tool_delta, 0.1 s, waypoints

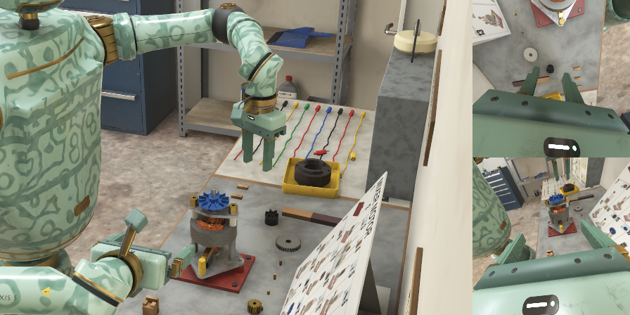R -120 612 855, 26 30 92, 96 0 -28, 110. L 59 630 1194, 1 100 -1, -71 1 70, 46. Base. Camera 823, 1 46 89, 100 -2 0

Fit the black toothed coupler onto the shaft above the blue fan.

R500501500500500501500 L438511534500500449500 B500499500
